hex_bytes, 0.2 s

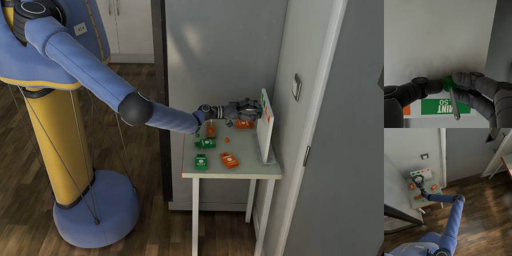R 328 894 1402, 100 0 8, -8 0 100, 13, tips 0 -18 159, 15 16 162, -15 17 162. Base. Camera 1073, 0 58 81, 100 0 0

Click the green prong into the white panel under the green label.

7FC7FF7FB800800800DF78007D280680082E80780082C805800800800
